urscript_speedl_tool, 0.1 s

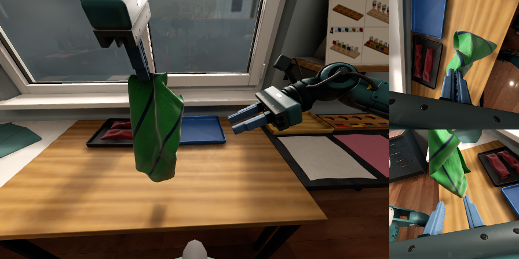R 101 194 297, -88 47 -2, -2 1 100, 35. L -99 73 292, -1 94 34, 0 34 -94, 2. Base. Head 0 35. Camera 457, 0 58 81, 100 0 0

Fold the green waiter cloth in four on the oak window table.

speedl(in_tool([0.071, 0.045, 0.018, 0.19, 0.12, -0.10]), a=5) # right
rq_move(162) # right
speedl(in_tool([0.000, 0.000, 0.000, 0.00, 0.00, 0.00]), a=5) # left
rq_move(252) # left
set_base([0.000, 0.000, 0.00])
set_head([0.00, 0.00])
